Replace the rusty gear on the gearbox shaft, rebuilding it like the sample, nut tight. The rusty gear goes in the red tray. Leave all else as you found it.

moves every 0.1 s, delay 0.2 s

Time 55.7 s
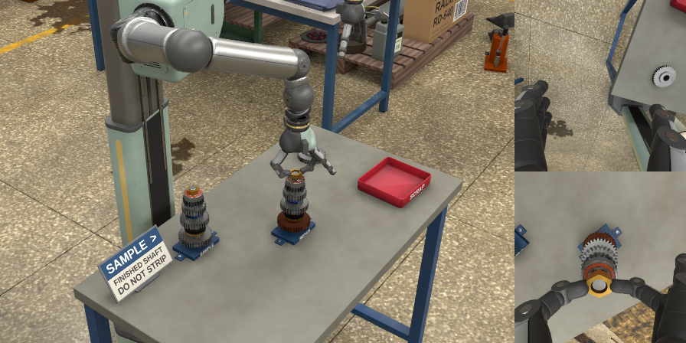C534 R527762633500600500590500543023t500478628i523594636m500519629r477594636e463663607 L576737783500600499457500410126t500576645i523426647m500426647r477426647e532657841

R498499500500446500500i500495503r500495503e503495504
R498499500500446499500i500497502r500494503
R498499499500446499500r500496502
R498499499500447500500i500498501r500497502e502503500
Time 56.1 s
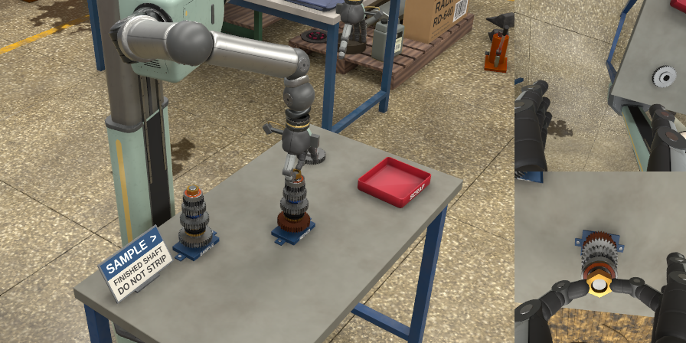C534 R526762633500600500522500598023t500478629i523587641m500519629r477586642e463659608 L576737783500600499457500410126t500576645i523426647m500426647r477426647e532657841

R498499499500446500500i500499500r500496502
R498499499500446500500
R498499499500447499500t500514492i500498501m500477486r500499500e502502500
R499499499500447499500i500496502r500499500
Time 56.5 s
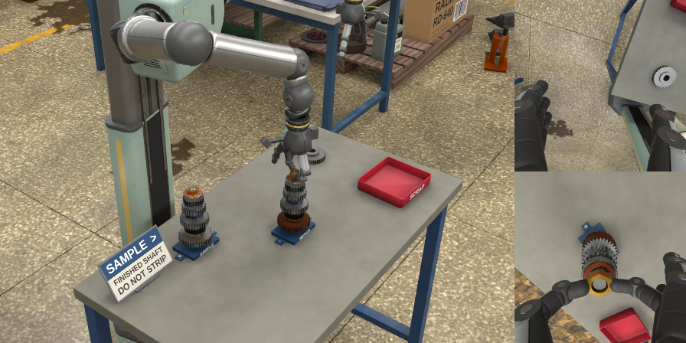C534 R526762633500600501454500589023t500478629i523585642m500519630r477582644e463659608 L576737783500600499457500410126t500576645i523426647m500426647r477426647e532657841

R498499499500446499500r500498500
R498498499500447499500e501503500
R499499499500446500500i500497501r500498501
R499500499500446500500e502503500
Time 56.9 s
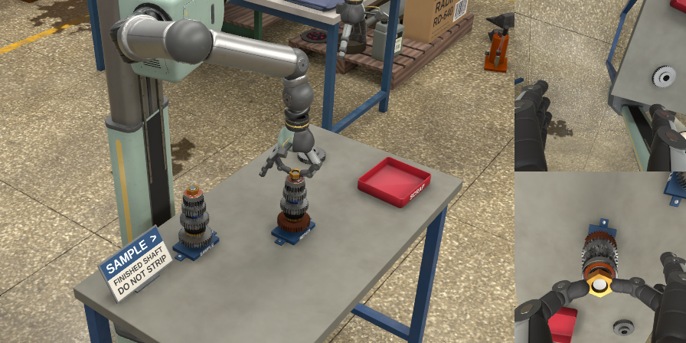C534 R526762633500600500404500528023t500478628i523582644m500519630r477579644e463658609 L576737783500600499457500410126t500576645i523426647m500426647r477426647e532657841

R499498499500447499500
R499499499500446499500i500498501
R499499499500446499500e502501501
R499499499500446500500e501506498
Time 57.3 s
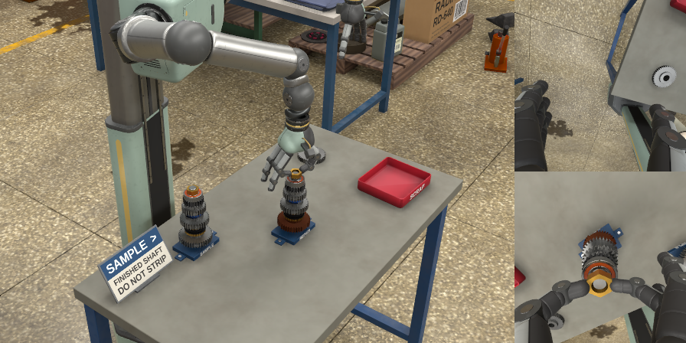C534 R526762633500600500413500450023t500478628i523579645m500519630r477578645e463659608 L576737783500600499457500410126t500576645i523426647m500426647r477426647e532657841

R499499499500446500500
R499499499500446499500e502501501
R499499500500447499500
R499499499500451500500
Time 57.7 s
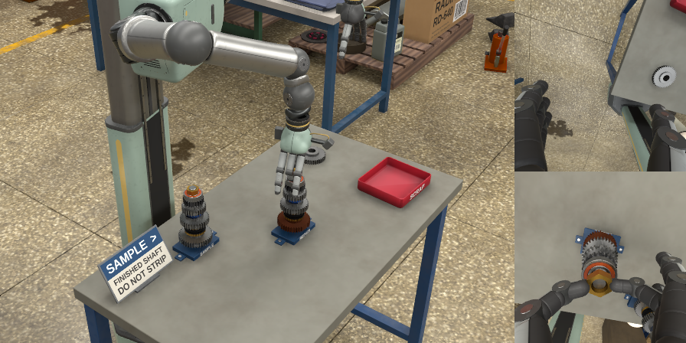C534 R526762633500600500476500403023t500478629i523578645m500519630r477578645e463659608 L576737783500600499457500410126t500576645i523426647m500426647r477426647e532657841

R499498499500468500500
R499499500
hold
hold
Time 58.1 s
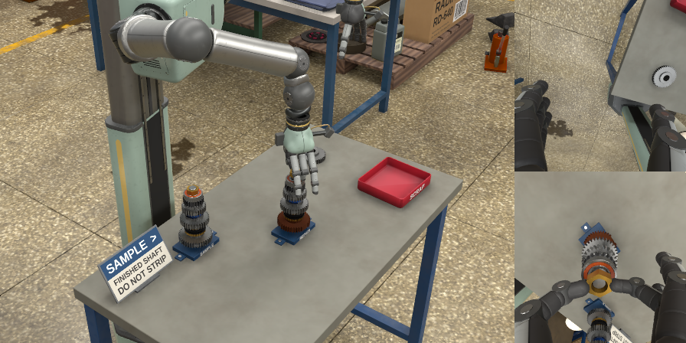C534 R527761632500600500533500406023t500478629i523578645m500519630r477578645e463658609 L576737783500600499457500410126t500576645i523426647m500426647r477426647e532657841

Ri500513493r500513493
Ri500515492r500515492
Ri500515491r500515491
Ri500513490r500514490
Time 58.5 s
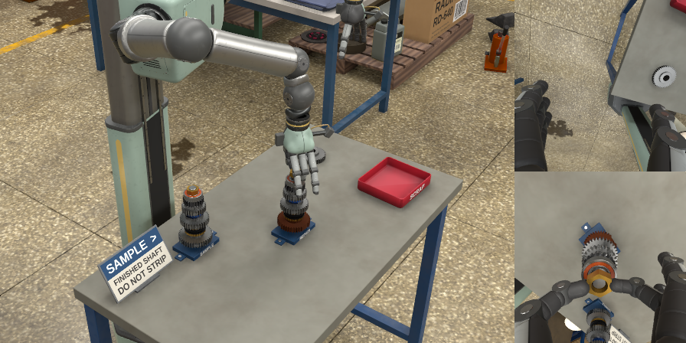C534 R527761632500600500533500406023t500478628i523587641m500519630r477587641e463658609 L576737783500600499457500410126t500576645i523426647m500426647r477426647e532657841

Ri500511491r500512491
Ri500510492r500510492
hold
Rr500502498
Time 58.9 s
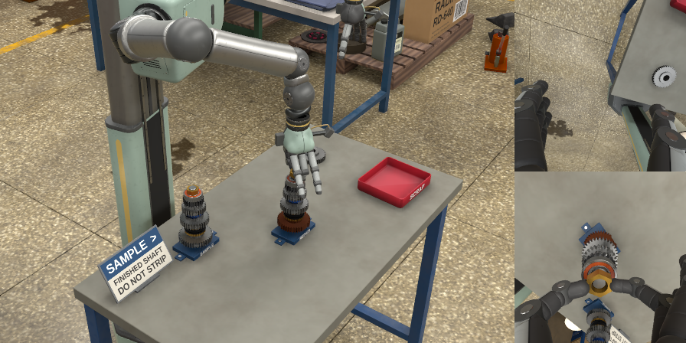C534 R527761632500600500533500406023t500478628i523599632m500519630r477600631e463658609 L576737783500600499457500410126t500576645i523426647m500426647r477426647e532657841

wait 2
R499496500
R499492500
R499486500
R499479499
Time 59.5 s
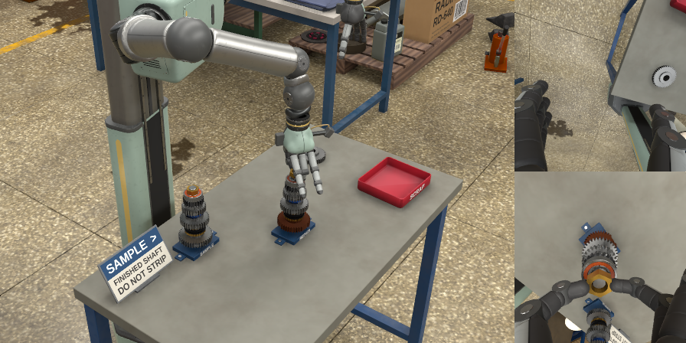C534 R527761632500600500533500406023t500478628i523604628m500519630r477603628e463657609 L576737783500600499457500410126t500576645i523426647m500426647r477426647e532657841

R501470497500502500500
R504467495500505500500
R510482491500510500500
R516503487500514500500
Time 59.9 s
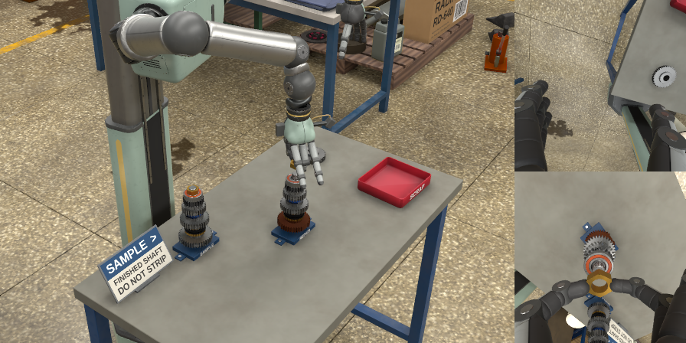C534 R527750632500600500531500405023t500478628i523604628m500519630r477603628e460652610 L576737783500600499457500410126t500576645i523426647m500426647r477426647e532657841

R519524484500517501500
R520536483500519500500
R520544483500519500500
R518545483500518499500
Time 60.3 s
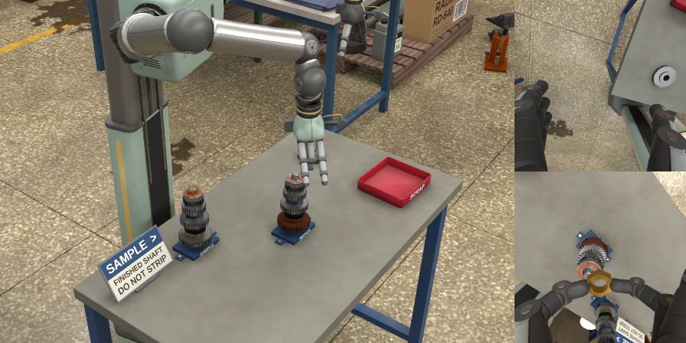C534 R534752627500600500513500401023t500478628i523604628m500519630r477604628e465655611 L576737783500600499457500410126t500576645i523426647m500426647r477426647e532657841

R518547484500518499500
R517546485500517499500
R517549486499516500500
R516549487499515500500
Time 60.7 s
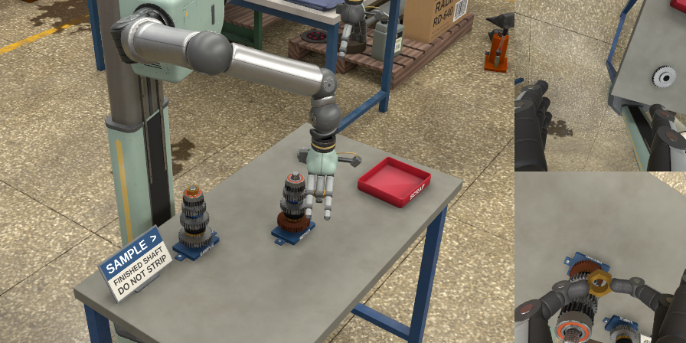C534 R544774619500600501481501402023t500478628i523604628m500519630r477604628e477673614 L576737783500600499457500410126t500576645i523426647m500426647r477426647e532657841

R513550489500513499500
R510547492500510499500
R505538495499506499500
R501527498
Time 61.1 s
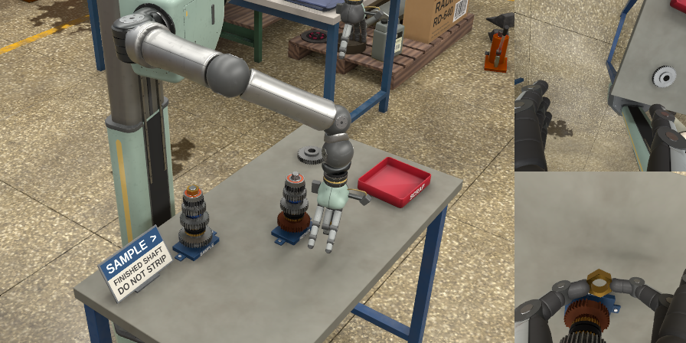C534 R551796613499600501461501408023t500478628i523604628m500519630r477604628e486689621 L576737783500600499457500410126t500576645i523426647m500426647r477426647e532657841

R499515499
R499508500500500499500
R499504500
R498503500
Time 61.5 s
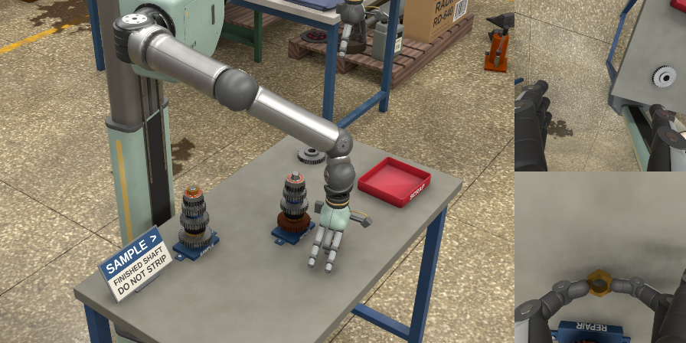C534 R552807613500600500458500409023t500478628i523604628m500519630r477604628e488696623 L576737783500600499457500410126t500576645i523426647m500426647r477426647e532657841

hold
hold
hold
Rt500507496m500487494
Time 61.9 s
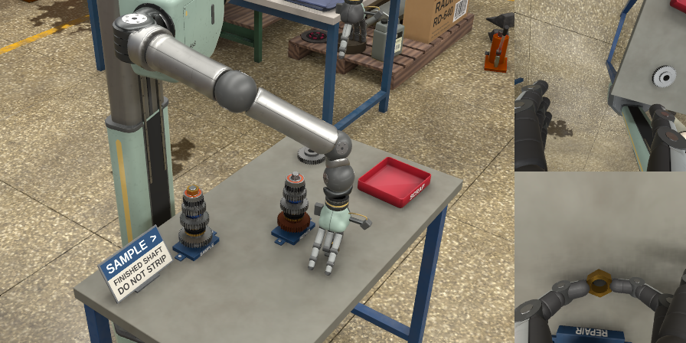C534 R552808613500600500458500409023t500478628i523604628m500519629r477604628e488696623 L576737783500600499457500410126t500576645i523426647m500426647r477426647e532657841

Rt500500501m500499500
R498501499500499500500t500499500m500500501
R498500500m500501500
R498499500t500499500m500501500
R498498500501501500500t500499500
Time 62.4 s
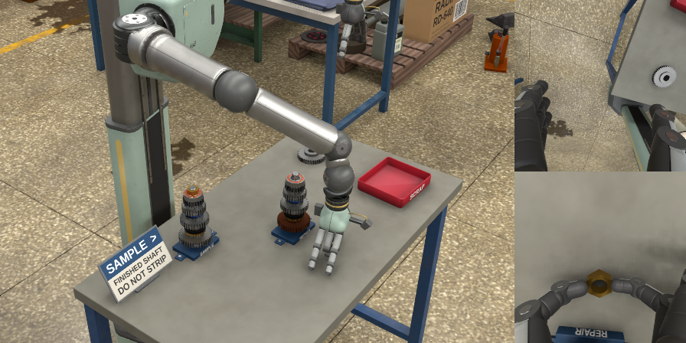C534 R552808613500600500458500409026t500477629i523604628m500520630r477604628e488696623 L576737783500600499457500410126t500576645i523426647m500426647r477426647e532657841

Rt500495500m500505500
Rt500491500m500509500
Rt500493500i500499501r500499501
Rt500496500m500505500
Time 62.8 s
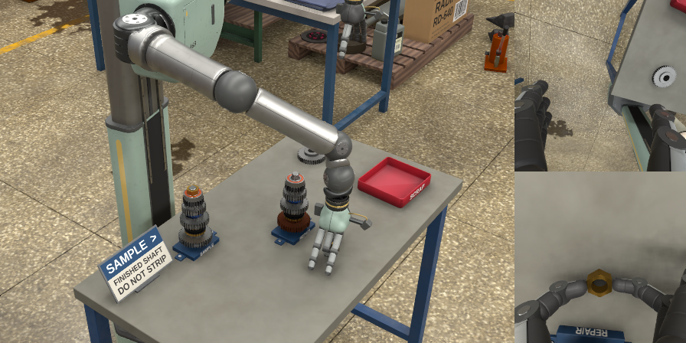C534 R552808613500600501458501409031t500474629i523604628m500523630r477604628e487696623 L576737783500600499457500410126t500576645i523426647m500426647r477426647e532657841

Rt500499500m500501500
hold
R499496500
R499491500
R498484499
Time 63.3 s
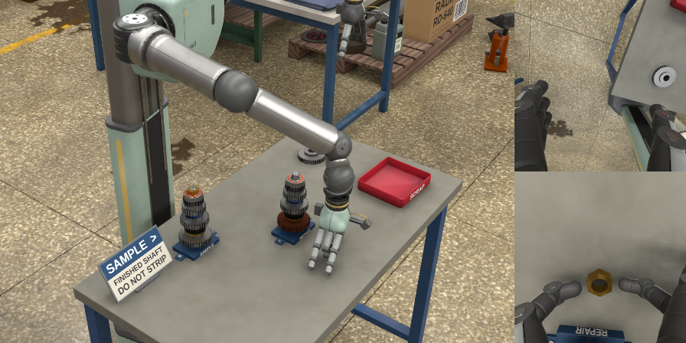C534 R552807613500600501458501409042t500469628i523603629m500529630r477603629e487696623 L576737783500600499457500410126t500576645i523426647m500426647r477426647e532657841

R498481500
R498484500
R498488500
hold
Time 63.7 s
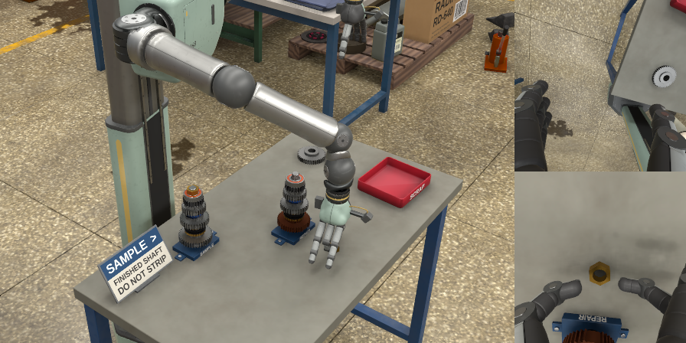C534 R552801613501600501458501409042t500469629i523603629m500529630r477603629e486692621 L576737783500600499457500410126t500576645i523426647m500426647r477426647e532657841

hold
hold
R499499500t500499502i500498501m500502502r500499501
Rt500490510i500492506m500511510r500492506
Rt500473517i500483512m500528516r500482512
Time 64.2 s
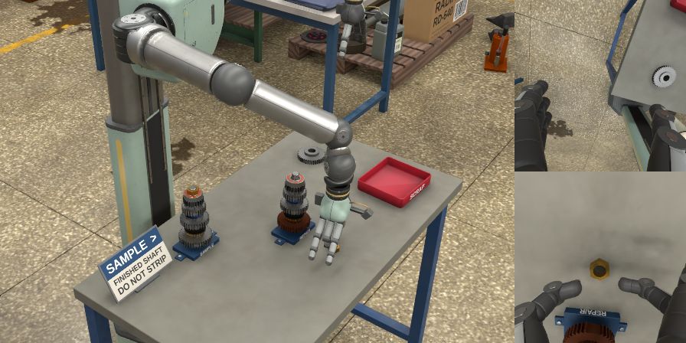C534 R552799613500600501458501409042t500469629i523603629m500529630r477603629e486690621 L576737783500600499457500410126t500576645i523426647m500426647r477426647e532657841

Rt500463515i500477514m500534514r500476514
Rt500466508i500479512m500529508r500479512
Ri500486507m500516502
Rt500489498m500510499
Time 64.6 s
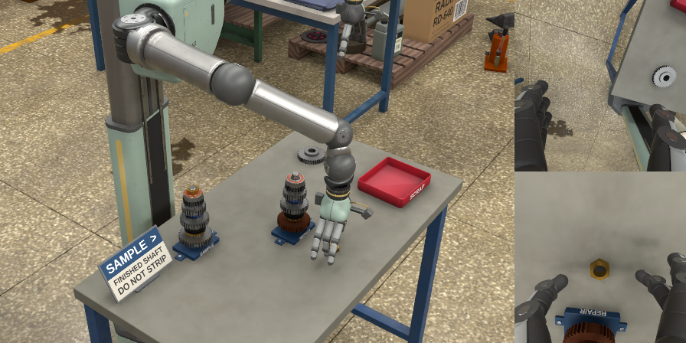C534 R552799613500600501458501409110t500436647i523581644m500564647r477581643e486690621 L576737783500600499457500410126t500576645i523426647m500426647r477426647e532657841

hold
Rm500504499
R497497501500501500500t500502499i500496500m500497500r500496500
R494493503500502500500t500506500i500492500m500492500r500492500
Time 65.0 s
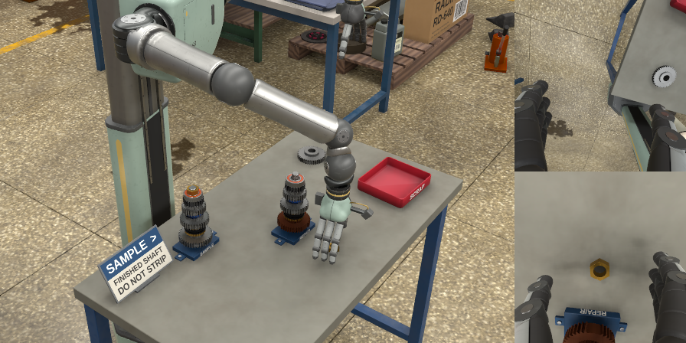C534 R552799613500600501458501409126t500426645i523575646m500573647r477575647e486690621 L576737783500600499457500410126t500576645i523426647m500426647r477426647e532657841

R488485508500505500500t500509500i500490500m500489500r500490500
R481476514500508500500t500510500i500490500m500489500r500490500
R476468518500511500500t500509500i500490500m500489500r500490500
R472463520500513501500t500508500i500489500m500489500r500489500
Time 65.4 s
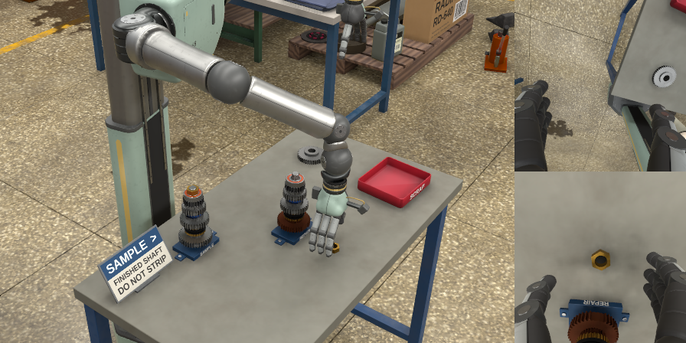C534 R549795615500600500453501412113t500433645i523565647m500564647r477565647e483687618 L576737783500600499457500410126t500576645i523426647m500426647r477426647e532657841

R470461522500514501500t500506500i500489500m500489500r500489500
R470461523500514500500t500506500i500488500m500489500r500489500e476478486
R472463522500513500500t500507500i500488500m500490500r500489500e478479489
R474466519501512501500t500508500i500495500m500496500r500491500
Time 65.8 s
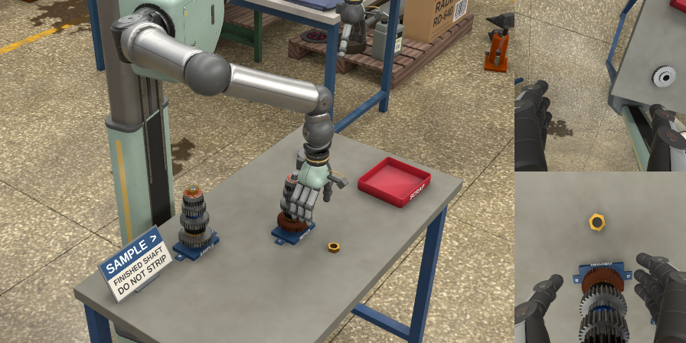C534 R537779624501600500436500423092t500441646i523553647m500551647r477553647e472678609 L576737783500600499457500410126t500576645i523426647m500426647r477426647e532657841

R479474515501510501500t500509500i500496500m500496500r500496500
R486483510500507501500t500509500i500497500r500497500e495488500
R492490505t500500499i500498500m500498500e499489502
Rt500508499i500493499m500493499r500493499
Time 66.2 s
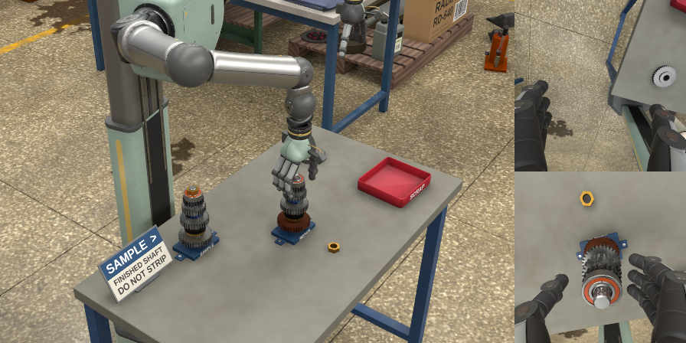C534 R527766632501600500424501434077t500449646i523545647m500544647r477544647e463670605 L576737783500600499457500410126t500576645i523426647m500426647r477426647e532657841

Rt500500499i500499500m500499500r500499500
R499500500t500504500
Rt500503500
Ri500496500m500496500r500496500
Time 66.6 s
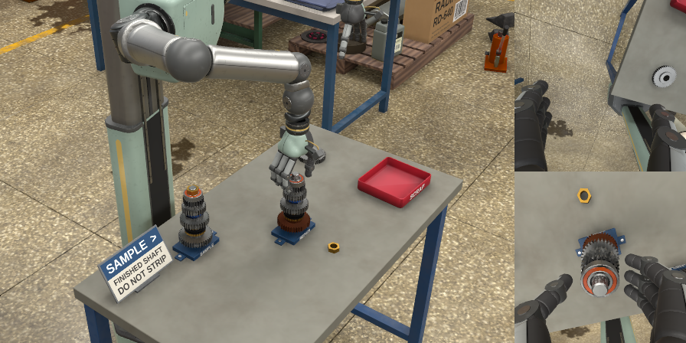C534 R526765633500600500423500436069t500454645i523540646m500540646r477540647e463668605 L576737783500600499457500410126t500576645i523426647m500426647r477426647e532657841

R498499500501500500500t500505500i500495500
Rt500505500i500495500m500495500r500495500
Rt500505500i500495500m500495500r500495500
Rt500505500i500495500m500495500r500495500
Rt500505500i500495500m500495500r500495500
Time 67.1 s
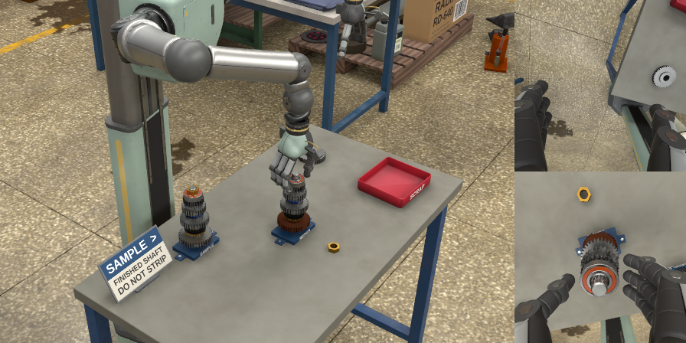C534 R526765633500600501423500436062t500458645i523538647m500537647r477537647e462668605 L576737783500600499457500410126t500576645i523426647m500426647r477426647e532657841

Rt500505500i500495500m500495500r500495500
Rt500505500i500495500m500495500r500494500
Rt500505500i500495500m500495500r500494500
Rt500505500i500495500m500495500r500494500
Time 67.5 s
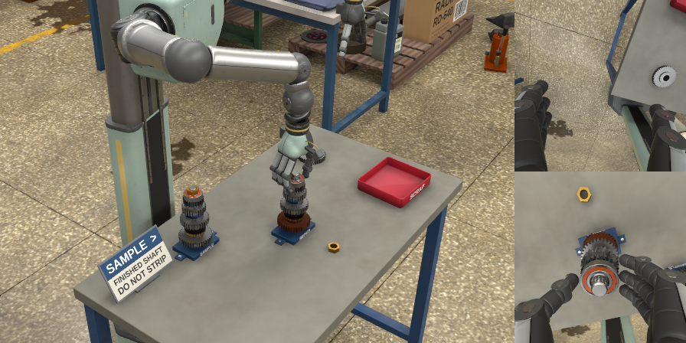C534 R526765633500600501423500436052t500463645i523532647m500532647r477532647e462668605 L576737783500600499457500410126t500576645i523426647m500426647r477426647e532657841

Rt500505500i500495500m500499500r500494500
Rt500500499i500495500r500494500
Rt500499500i500495500r500494500
Ri500495500r500494500
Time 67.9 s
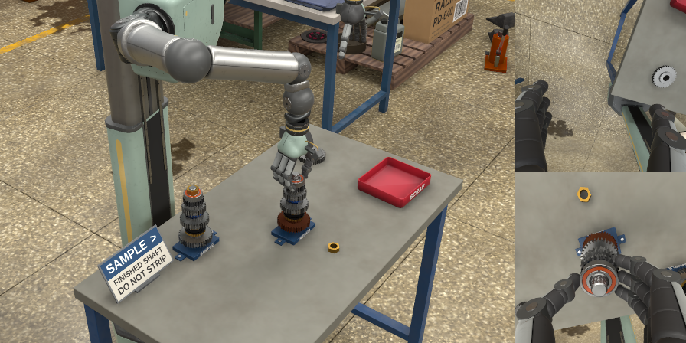C534 R526765633500600501423500436045t500467645i523526647m500530647r477524647e462668605 L576737783500600499457500410126t500576645i523426647m500426647r477426647e532657841

Ri500495500r500494500
Ri500495500r500499500
Ri500495500r500500499
Ri500495500
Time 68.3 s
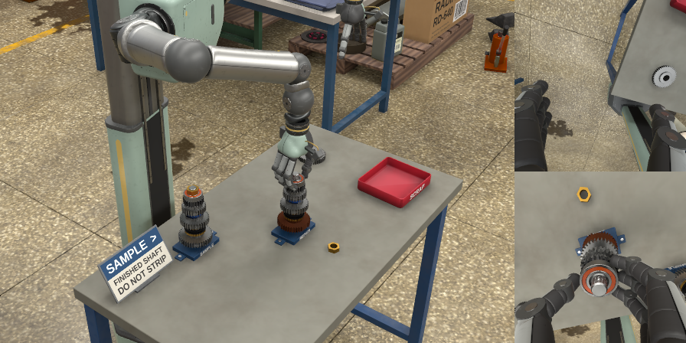C534 R526765633500600501423500436047t500465645i523521647m500530647r477520647e462668605 L576737783500600499457500410126t500576645i523426647m500426647r477426647e532657841

Rt500507499i500497499m500496499r500494498
Rt500519495i500492497m500489498r500487497
Rt500527491i500488495m500486496r500484495
Rt500525492
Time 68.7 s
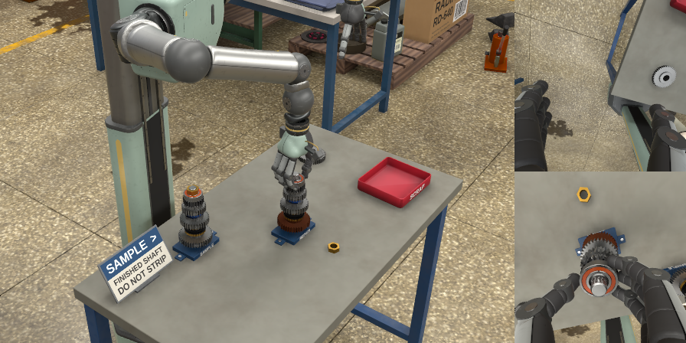C534 R526765632500600501423500436045t500466645i523518647m500529647r477520647e462668605 L576737783500600499457500410126t500576645i523426647m500426647r477426647e532657841

R499499501500501500500t500526491i500487495m500485496r500484494
R499499501
Rt500528491i500486495m500484496r500482494
Rt500531488i500484494m500482495r500481493
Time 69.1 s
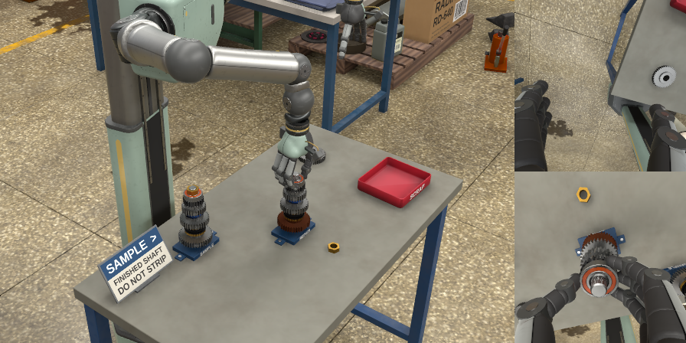C534 R526765632500600500423500436042t500468644i523517646m500528647r477519647e462668605 L576737783500600499457500410126t500576645i523426647m500426647r477426647e532657841

Rt500534486i500482493m500480494r500479492
hold
hold
R499499501500499500500
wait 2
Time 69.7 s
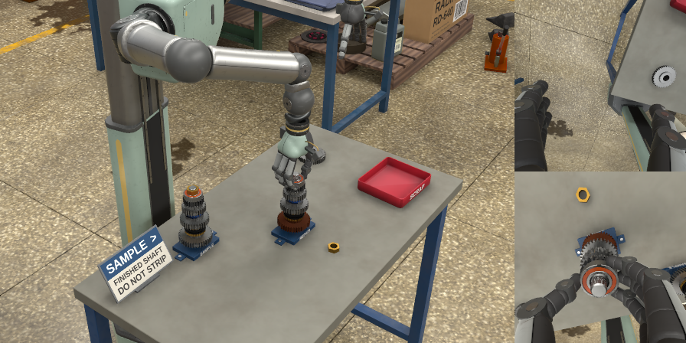C534 R526765632499600500423500436041t500469644i523517646m500528646r477519647e463668605 L576737783500600499457500410126t500576645i523426647m500426647r477426647e532657841

R499494501
R499488500
R499483500
R498481501e498488502 L498499501500500500500
R498487501e500490503
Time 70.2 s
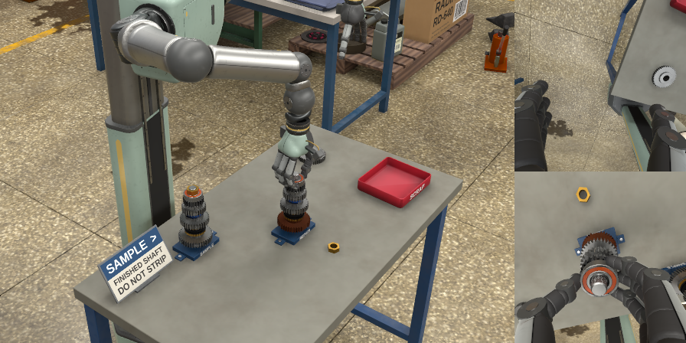C534 R526763632499600500424500436041t500469644i523516646m500528647r477519647e462666605 L577737782500600500457500410126t500576645i523426647m500426647r477426647e532657841

Re501496502 L498499500
hold
hold
R499499499 L499499500
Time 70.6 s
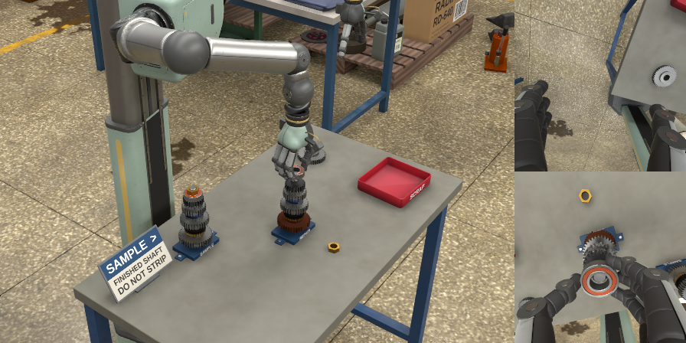C534 R526759633500600500423500436041t500469644i523516646m500528647r477519647e462664606 L576737783500600499457500410126t500576645i523426647m500426647r477426647e532657841

hold
R498497500
R498494500
R499488500
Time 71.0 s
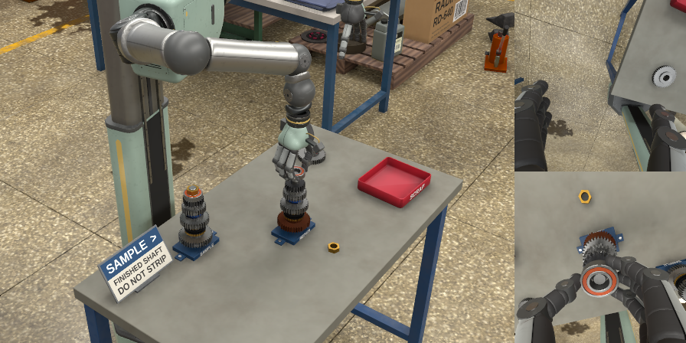C534 R526759632500600500423500436041t500469644i523516646m500528647r477519647e462663606 L576737783500600500457500410126t500576645i523426647m500426647r477426647e532657841

R499482500e499484505
R502480497e500481507
R508483493e504487507
R516495487e511498507
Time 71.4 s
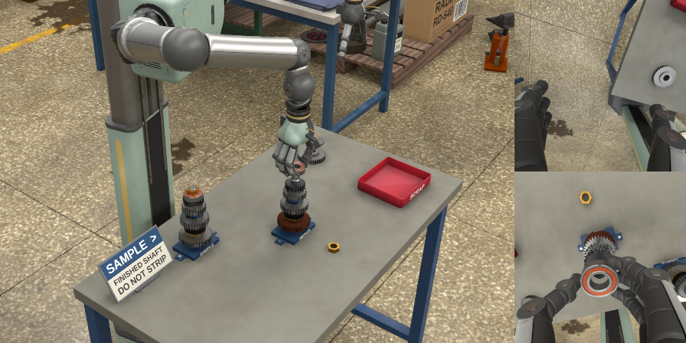C534 R526754632500600500423500436041t500469644i523516646m500528647r477519647e461660607 L576737783500600500457500410126t500576645i523426647m500426647r477426647e532657841

R524512481e520508508
R527526477e525516509
R529532476e527524509
R527535477
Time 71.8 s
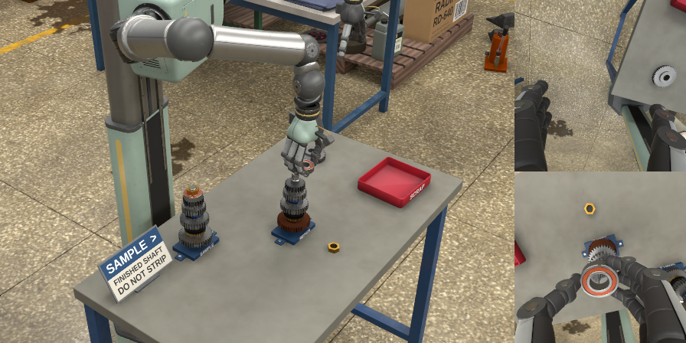C534 R535754626499600501423500436041t500469644i523516646m500528647r477519647e468660611 L576737783500600500457500410126t500576645i523426647m500426647r477426647e532657841

R526538479
R522538482
R518537486
R511531491
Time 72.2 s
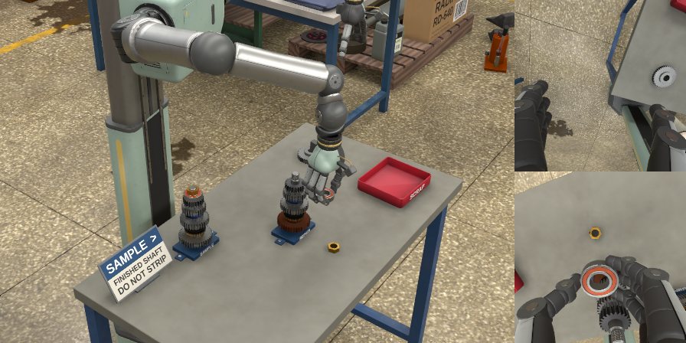C534 R547771616499600501423500436041t500469644i523516646m500528647r477519647e479672616 L576737783500600500457500410126t500576645i523426647m500426647r477426647e532657841

R504522495
R500511498
R499504500
R499500500500500499500
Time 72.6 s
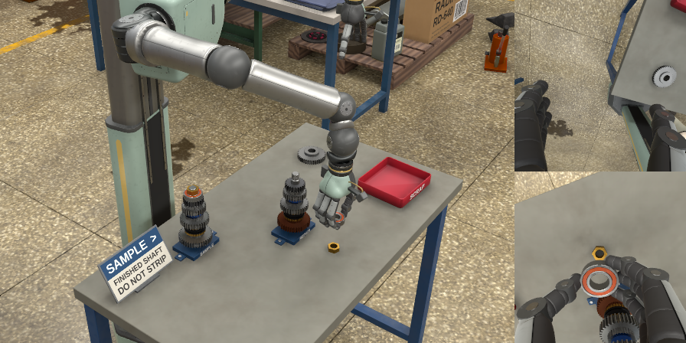C534 R552783613499600500423500436041t500469644i523516646m500528647r477519647e484679619 L576737783500600500457500410126t500576645i523426647m500426647r477426647e532657841

hold
hold
R499505500
R498514500e504516504
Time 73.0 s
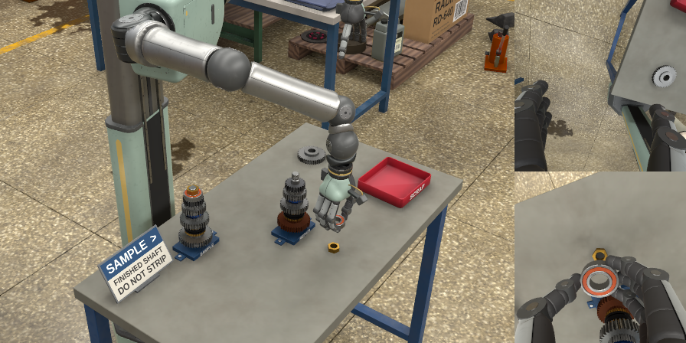C534 R552783613500600500424500436041t500469644i523516646m500528647r477519647e484680619 L576737783500600500457500410126t500576645i523426647m500426647r477426647e532657841

R498525501e505525504
R498534500e508529506
R499532501e507524509
R499524500e507519508
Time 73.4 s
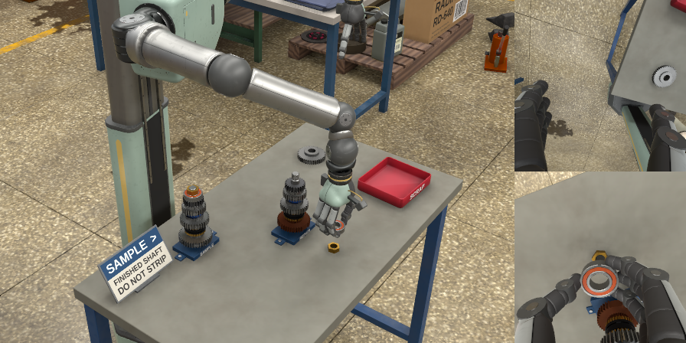C534 R552790613500600500423500436041t500469644i523516646m500528647r477519647e485685619 L576737783500600500457500410126t500576645i523426647m500426647r477426647e532657841

R499514501e505511507
R498506500
R498502500
R498502500
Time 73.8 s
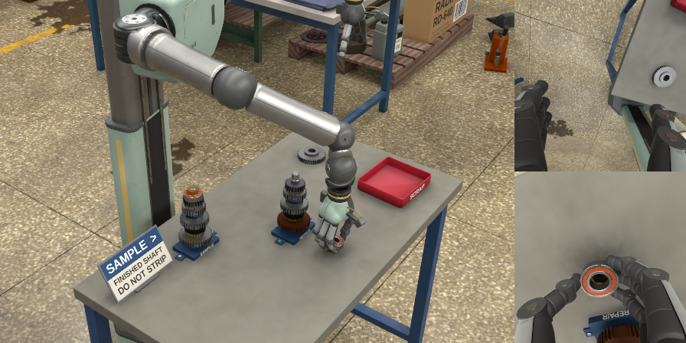C534 R552801613500600500424500436041t500469644i523516646m500528647r477519647e487693622 L576737783500600500457500410126t500576645i523426647m500426647r477426647e532657841

hold
hold
Rt500523493i500495498m500482495r500491497
Rt500513500i500513505m500497501r500509504
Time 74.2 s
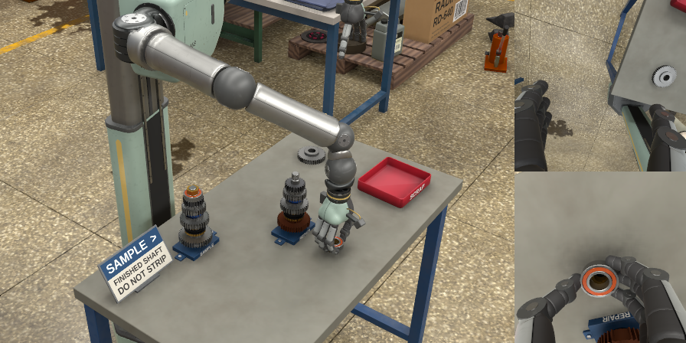C534 R552802613500600500424500436041t500469644i523516646m500528647r477519647e487693622 L576737783500600499457500410126t500576645i523426647m500426647r477426647e532657841

Rt500487507i500545505m500518505r500541504
Rt500462503i500568494m500538502r500575487
Rt500455499i500570481m500541498r500571480
Rt500467496i500542483
Rt500481495i500519489r500518488
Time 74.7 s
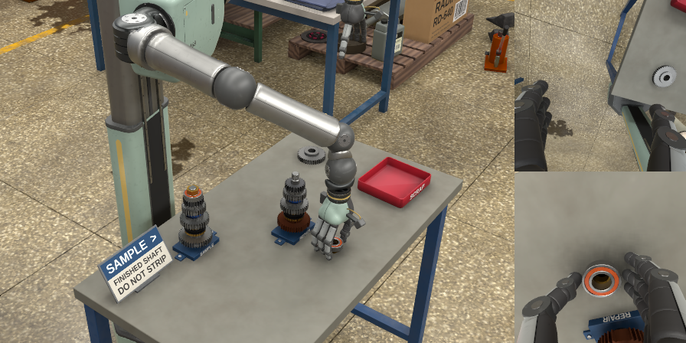C534 R552802613500600500424500436067t500460650i523553652m500544651r477555652e487694622 L576737783500600500457500410126t500576645i523426647m500426647r477426647e532657841

Ri500509493r500507494
Ri500508493
R498496500t500501499i500507494m500497500
R498490500t500505499m500494499
